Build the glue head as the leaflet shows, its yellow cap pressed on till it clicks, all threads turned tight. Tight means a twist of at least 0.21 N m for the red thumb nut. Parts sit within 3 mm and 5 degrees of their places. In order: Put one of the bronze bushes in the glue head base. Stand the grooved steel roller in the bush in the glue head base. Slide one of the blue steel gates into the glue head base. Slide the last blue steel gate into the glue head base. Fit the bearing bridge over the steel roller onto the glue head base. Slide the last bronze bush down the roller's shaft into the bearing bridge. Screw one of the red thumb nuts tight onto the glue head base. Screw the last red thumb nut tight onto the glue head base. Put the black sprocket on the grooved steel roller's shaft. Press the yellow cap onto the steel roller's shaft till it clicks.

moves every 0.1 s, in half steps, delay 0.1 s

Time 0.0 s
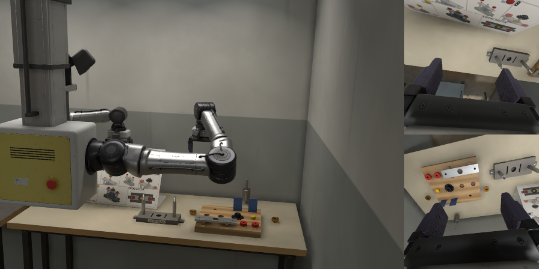C512 R500608654500600500401500515094e515598582 L402624710500600500599500486094e321589702

hold
R500496500 L500496500
R500484500e500484500 L500484500e500484500
R500466500e500466500 L500466500e500466500
R500452500e500454500 L500452500e500452500
R500446500e501452502 L500446500e500450500
R500448500e501452502 L500448500e502452499
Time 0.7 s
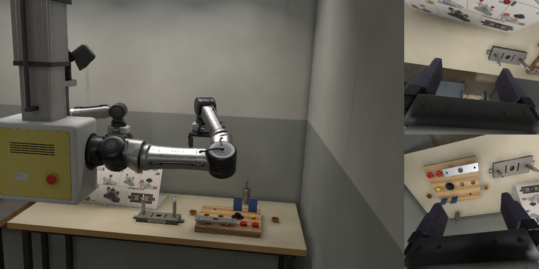C512 R500602654500600500401500514094e515592583 L402618710500600500599500486094e321583702

R500452500e501454502 L500452500e502454499
R500458500e500458500 L500458500e500458500
R500460500e500460500 L500460500e500460500
R500462500e500460500 L500462500e500462500
R500462500e500460500 L500462500e500460500
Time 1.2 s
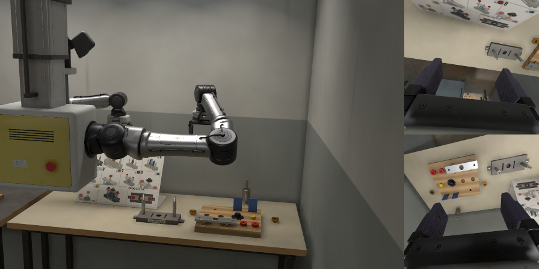C512 R500590654500600500401500515094e515581583 L402606709500600500599500486094e321571702

R500466500e499462498 L500466500e500464500
R500480500e500472496 L500480500e498474501
L500494500
hold
R500500500
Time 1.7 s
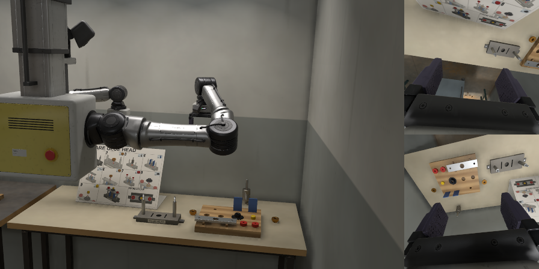C512 R500583654500600500401500515094e515573582 L402599710500600500599500486094e321564702

hold
hold
L487500502
L464500505
L433500509
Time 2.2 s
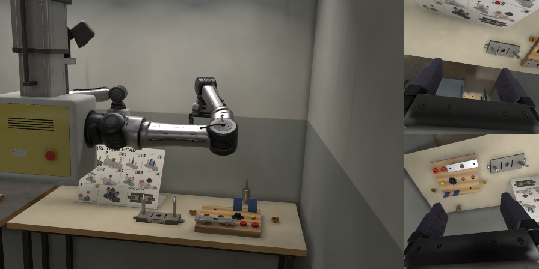C512 R500583654500600500401500515094e515573582 L401599710500600500599500486094e320564702

L404500515
L387500517
L383500517e385502495
L382500515
L383498517
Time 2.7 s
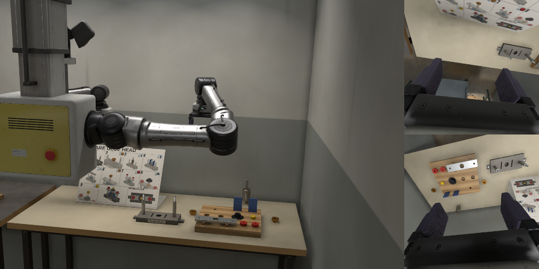C512 R500583654500600500401500515094e515573582 L378599713500600500599500486094e297566703

L383500517
L385500516
L399500513
L422500510
L454500507
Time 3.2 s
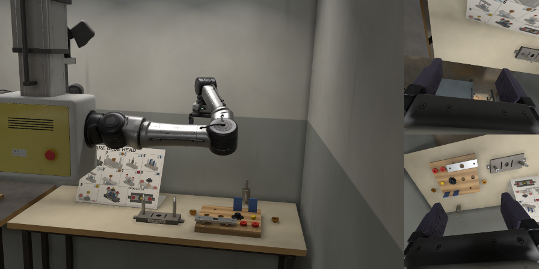C512 R500583654500600500401500514094e515573582 L348599717500600500599500486094e270568697

hold
L498500501
hold
hold
B500496503
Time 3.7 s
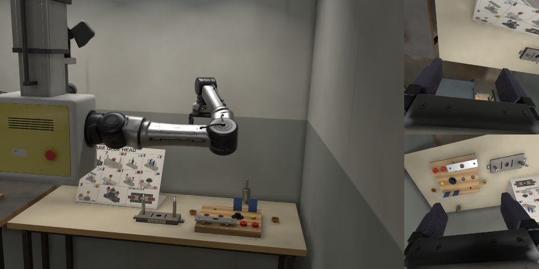C512 R500583654500600500401500515094e515573582 L342599718500600500599500486094e265568695

B500486510
B500471520
B500457530
B499446538
B497439543
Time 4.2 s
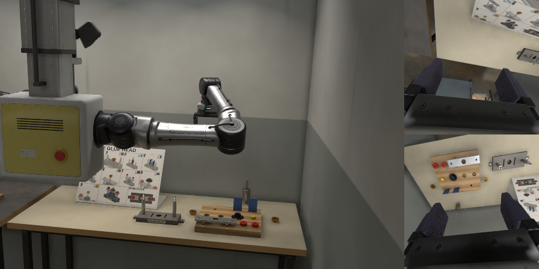C512 R506583660500600500400500510094e525573589 L346599716500600500600500491094e270568689

B494436544
B493437544
B492442541
B491451535
B492463527
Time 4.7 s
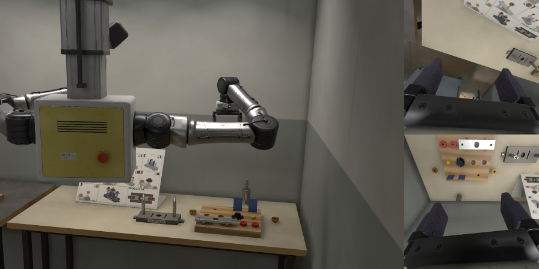C512 R526583675500600500400500494094e555573608 L359599706500600500600500506094e288568667

B495477517
hold
hold
hold
hold
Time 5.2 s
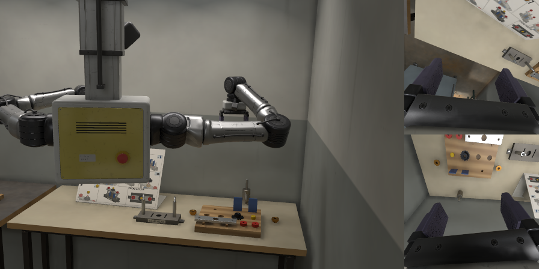C512 R532583680500600500401500489094e564573614 L363599701500600500599500511094e295568659

hold
hold
hold
hold
hold
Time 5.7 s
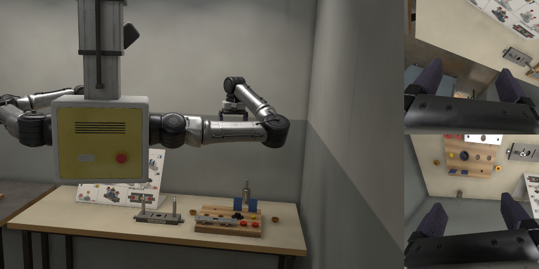C512 R531583680500600500401500489094e564573614 L363599702500600500599500511094e294568660

R500502500
R498506501500498500500
R499508503
R499510503500496500500
R499512503499494503500
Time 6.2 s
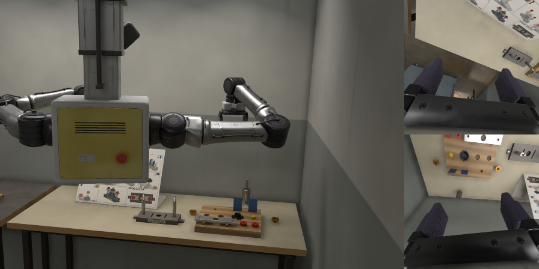C512 R531584680500600500401500488094e564573614 L363599701500600500599500511094e294568660

R499516503499494503500
R497518504499494503500e500512500 Le498500501
R496520504501492502500e499516503 Le498500501
R496522504501492502500e498512501
R495524507499490503500e498510501
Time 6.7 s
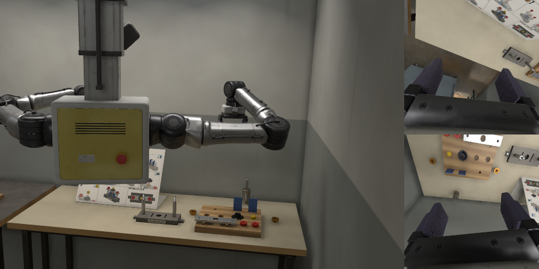C512 R531588681498600500402498482094e564575614 L363600701500600500599500511094e294568660

R493528508499488503500e497512504
R490530507500488504500e497518504
R488530508500488504500e496516506
R487534509500486504500e499518503
R483534511502484504500e498518505
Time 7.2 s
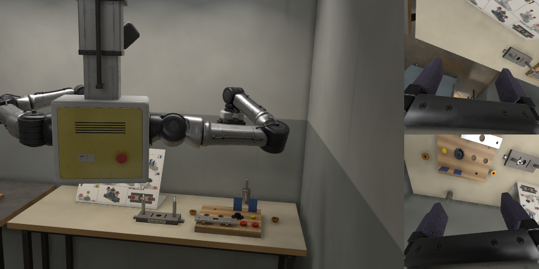C512 R529595682496600499404496474094e564579614 L363599702500600500599500511094e294567660

R482538509502482504500e498520505
R480534513502482504500e496518511
R477538512500480504500e496520513
R471536514500480504500e494518519
R471538513500478504500e494518519
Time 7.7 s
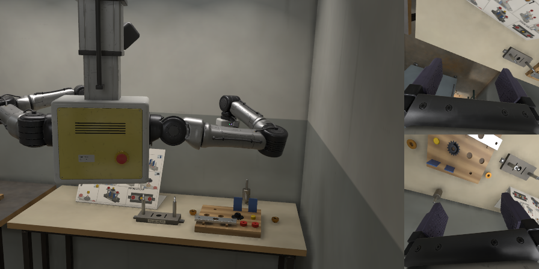C512 R524605686492600499410492458094e563583617 L363599701500600500599500511094e294568660

R469536514502478504500e494516519
R467538515502476504500e493516522
R463534515504476503500e493514522
R463532515504474503500e492510524
R462532513502474504500e492510524
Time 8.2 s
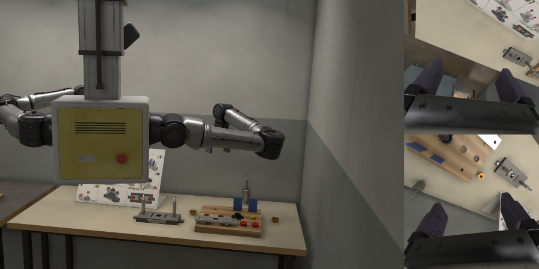C512 R515614689490599498420491440094e561587622 L363599702500600500599500511094e294568660

R462532513501474502500e491508527
R462528513503474501500e491504527
R463526512504474500500e491500527
R465526511504474498500e493498526
R464524509504474498500e493494526
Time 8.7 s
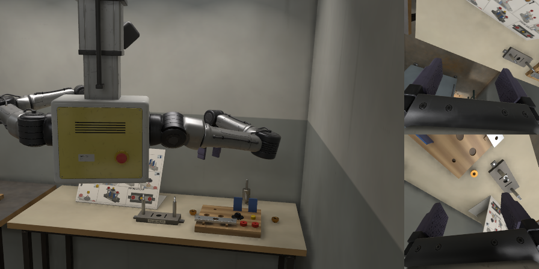C512 R506621692489599498435491424094e559589629 L363599702500600500599500511094e294568660

R466520508502474499500e491494527
R470520506502476499500e492492524
R474518506503478496500e492492524
R476516506503478496500e490490525
R478514505503478496500e493488522
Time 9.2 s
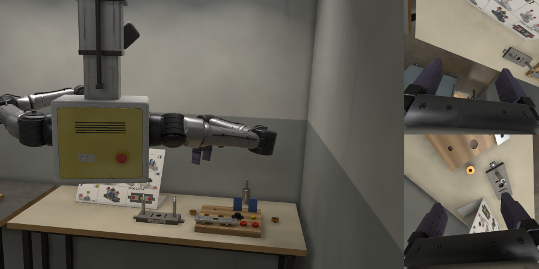C512 R498628695492600498455494411094e557587636 L363599701500600500599500511094e294568660

R479514504503480496500e494488519
R484512504503480496500e495490516
R487510502503482496500e493484517
R490510503503484496500e496484513
R492508502503486496500e496486511
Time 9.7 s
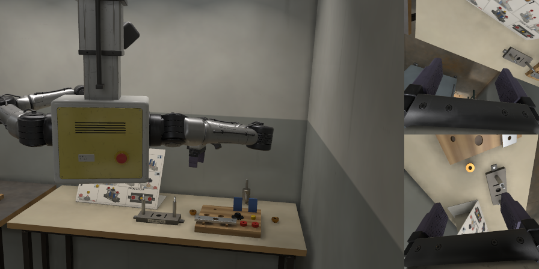C512 R493631696495600499472498404094e555584641 L363599702500600500599500511094e294568660

R492506502500488496500e496486513
R494506501500488496500e496490511
R496506502501490497500
R497504499501492497500e498490505
R497504499501494497500
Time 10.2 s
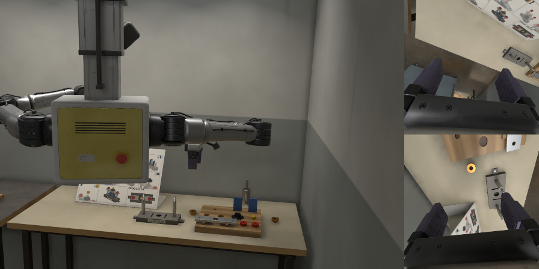C512 R491633696499600500483499401094e554582644 L363599702500600500599500511094e294568660

hold
R500502500500498500500
hold
hold
R519506497500498500460
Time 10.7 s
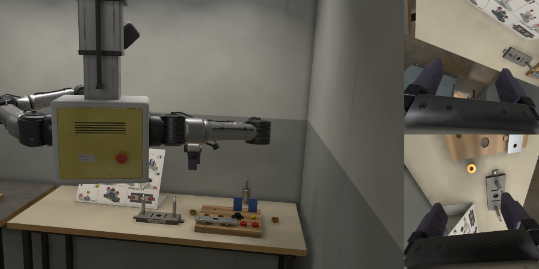C512 R491633696500600500486500401094e554580645 L363599701500600500599500511094e294568660

R541514493500496500460
R571526489500496500460
R590532488500494500500
R603536486500492500460
R604536483500492500467
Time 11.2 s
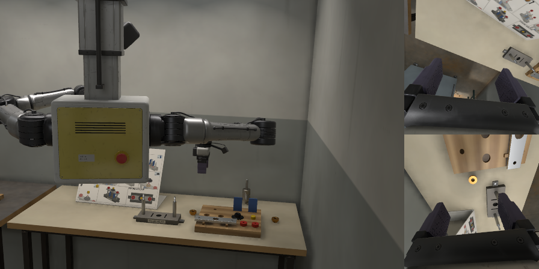C512 R503638694500600500490500401081e558579635 L363599702500600500599500511094e294568660

R604536483500492500500
R602536484500492500500
R605538485501492497500
R605538485501492497500
R602536484500492500500
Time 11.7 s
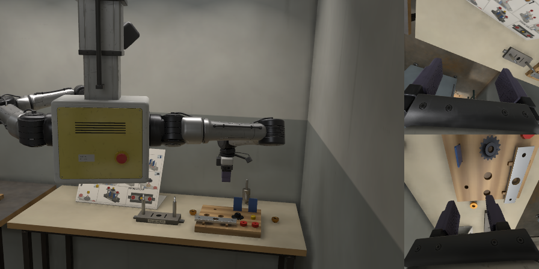C512 R530647690500600500497500400048e563576620 L363599701500600500599500511094e294568660

R603536486500492500500
R605536485502492499500
R602536484502494499500
R604536483500494500500
R603538486499492498500
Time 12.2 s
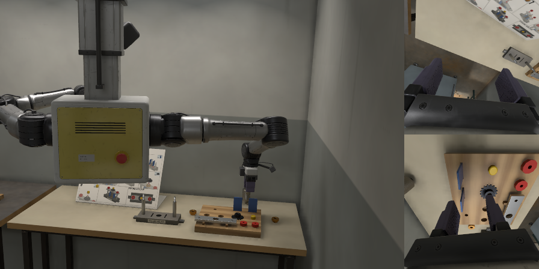C512 R557657686500600500504500400048e564573614 L363599701500600500599500511094e294568660

R598544486499492498500
R592554487500492500500
R577572488500494500500
R558582491502496499500
R531576495
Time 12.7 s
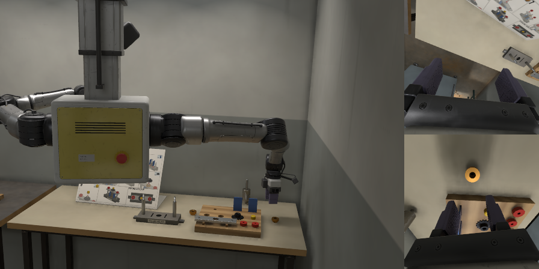C512 R581670682500600500510500401048e563577618 L363599701500600500599500511094e294568660

R513558498
R503532501e494512519
R500510500e498502510
Re500496504
hold
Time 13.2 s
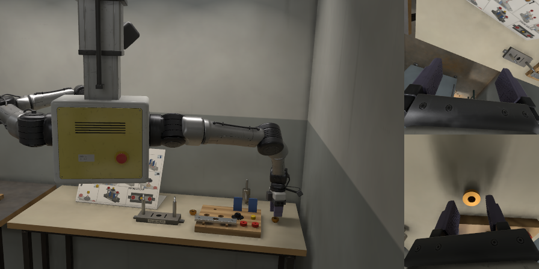C512 R585682682500600500511500401048e561583624 L363599701500600500599500511094e294568660

hold
R498512501
R498520501
R498528501
R500528500
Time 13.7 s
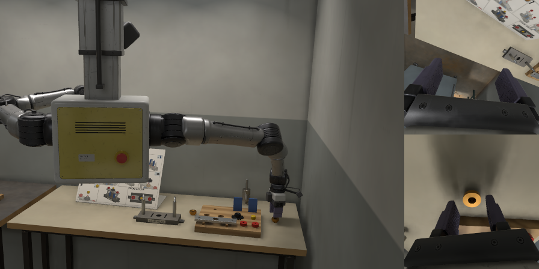C512 R585684682500600500511500401048e561584625 L363599701500600500599500511094e294568660

R500526500
R502518499
R500510500
hold
R500500500500498500500
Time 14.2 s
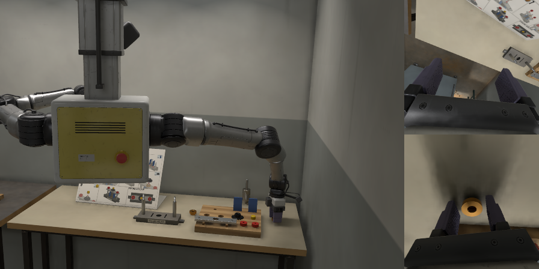C512 R585690682500600500511500401048e560587628 L363599701500600500599500511094e294568660

R500500500500498500460
R500500500500500500460
R500500500500500500460
hold
R500500500500500500460
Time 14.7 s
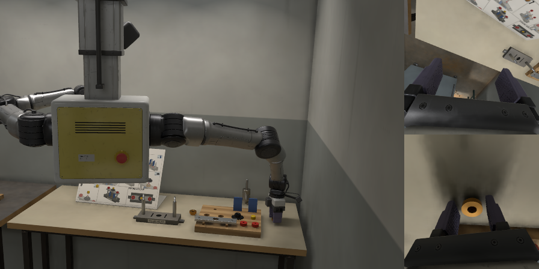C512 R585690682500600500512500401043e560587628 L363599702500600500599500511094e294568660

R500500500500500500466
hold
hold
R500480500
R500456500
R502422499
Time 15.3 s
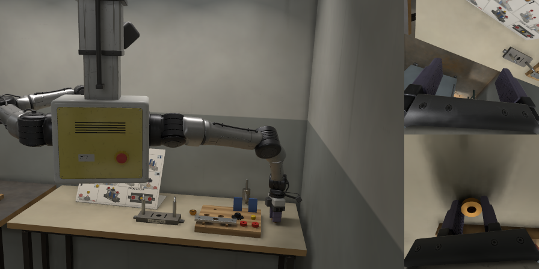C512 R585689682500600500512500401032e560586628 L363599701500600500599500511094e294568660

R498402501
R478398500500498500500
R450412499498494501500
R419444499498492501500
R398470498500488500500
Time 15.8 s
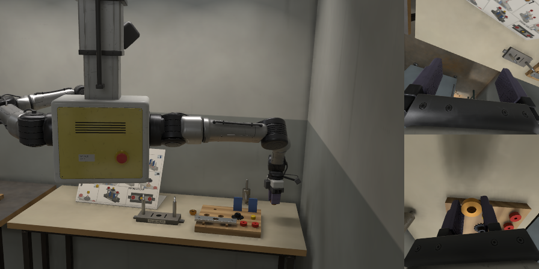C512 R581666681500600500514500401032e564575615 L363599701500600500599500511094e294568660

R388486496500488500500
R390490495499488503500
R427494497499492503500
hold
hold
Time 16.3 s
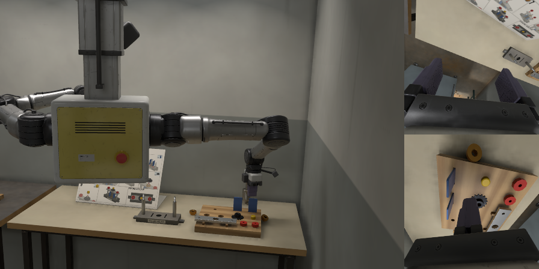C512 R556661681500600500523500403000e564573611 L363599702500600500599500511094e294568660

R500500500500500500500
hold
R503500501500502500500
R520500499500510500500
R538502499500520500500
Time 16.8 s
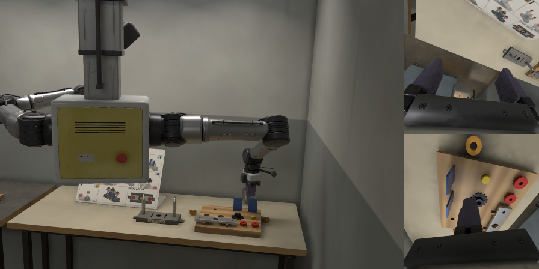C512 R555661681500600500523500403000e564573611 L363599702500600500599500511094e294568660

R555504499500530500500
R565510501500534500540
R570522500500536500540
R564540499500534500540
R547570499500526500540
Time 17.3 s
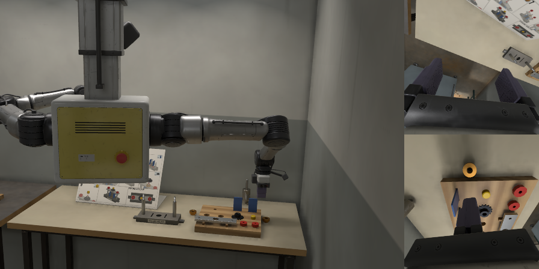C512 R569663681500600500498500400000e564573612 L363599701500600500599500511094e294568660

R525586501500514500540
R509580500
R502554499
R500528500
hold
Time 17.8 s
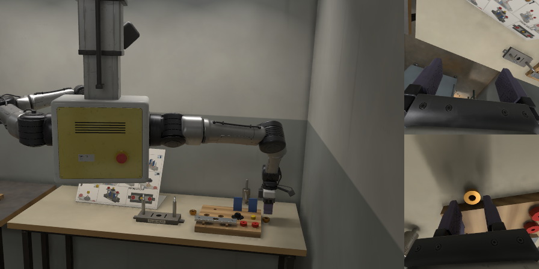C512 R576681681500600500485500401045e562581621 L363599702500600500599500511094e294568660

hold
hold
R500510500
R500520500
R499528498
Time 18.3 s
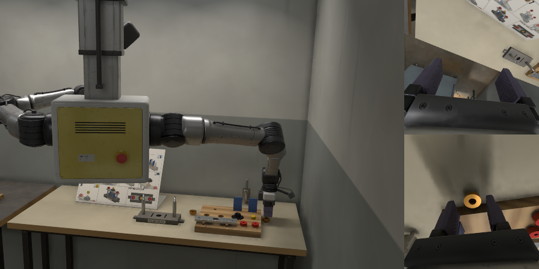C512 R576683681500600500485500401049e562581622 L363599701500600500599500511094e294568660

R499528498500502500500
R500524500
R500520500
hold
hold
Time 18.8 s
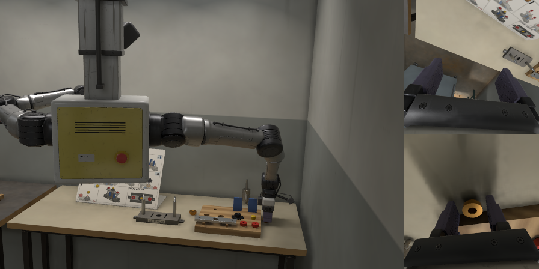C512 R576689680500600500485500401049e561585625 L363599702500600500599500511094e294568660

hold
R501500502502500499460
R501500502502500499460
R500500500500500500460
R500500500500500500460
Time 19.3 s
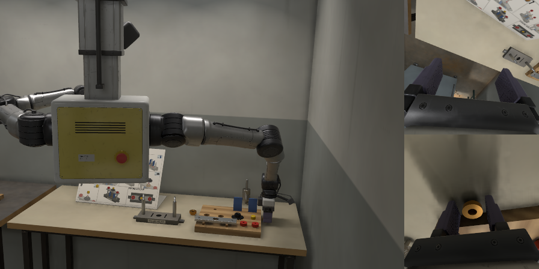C512 R576690681500600501485501401042e561585625 L363599701500600500599500511094e294568660

R500500500500500500463
hold
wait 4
R500480500
R498456501
R496424500500498500500
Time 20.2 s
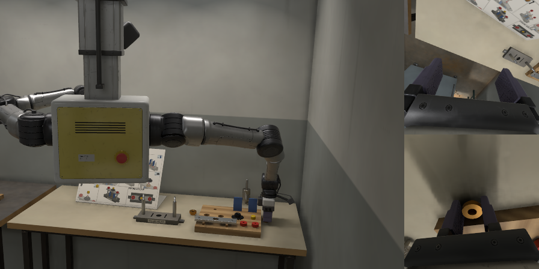C512 R576689680500600500485500401032e561585624 L363599702500600500599500511094e294568660

R487404500
R472396498500494500500
R453402499500490500500
R430422500498486501500
R411444501499484503500
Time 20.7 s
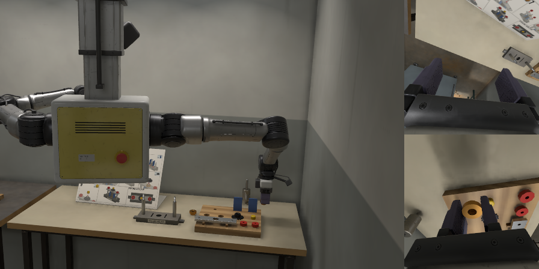C512 R570666680501600501489501401032e564573613 L363599701500600500599500511094e294568660

R396468499499482503500
R389482498500480500500
R387490499500478500500
R387492499500478500500
R387492499499480503500
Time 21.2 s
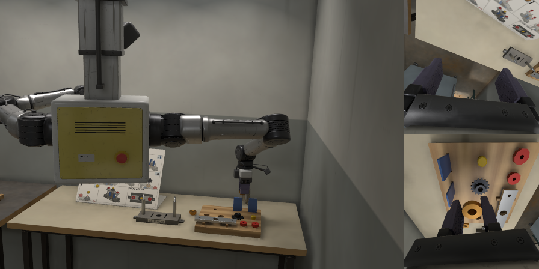C512 R547657680501600500503500400032e564571611 L363599701500600500599500511094e294568660

R386492497499480503500
R387492499500480500500
R387492499500480500500
R387490499500480500500e486528561
R387490499498478501500
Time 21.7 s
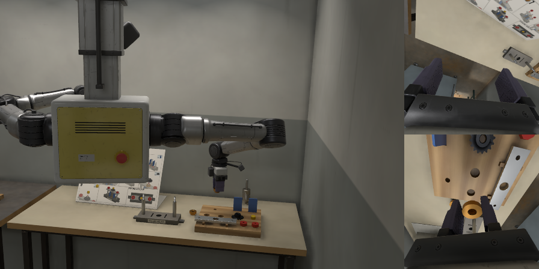C512 R516655680501600500523500403032e563577621 L363599701500600500599500511094e294568660

R390488500500478500500
R389492498499480503500
R389492498501480502500
R389492498500480500500
R387490499500480500500
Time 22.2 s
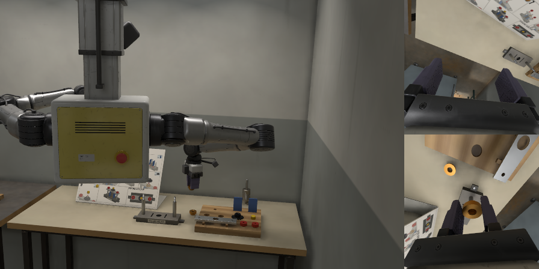C512 R487652680500600500541500409032e555586640 L363599701500600500599500511094e294568660

R387494499498480501500
R392510499498480501500e425538587
R400532497500480500500e423542577
R428564499501486502500e435548549
R456590498501492502500
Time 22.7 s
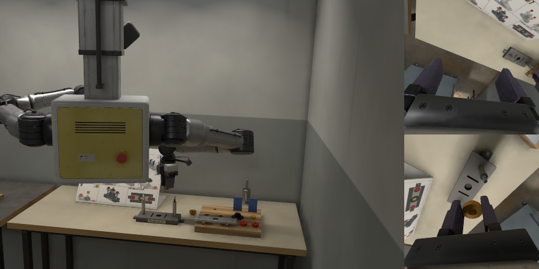C512 R459654679500600500557500418032e538596662 L363599702500600500599500511094e294568660

R483602497
R496598500
R503574501
R502546499
R502522499
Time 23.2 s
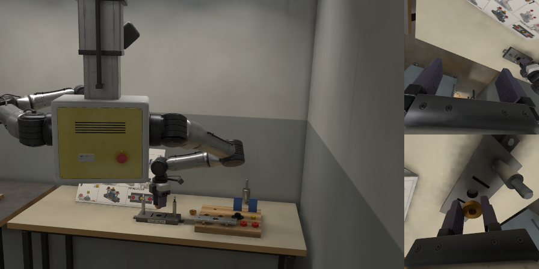C512 R453677679500600500559500420032e530609664 L363599701500600500599500511094e294568660

hold
hold
hold
hold
R501510502
R501520502
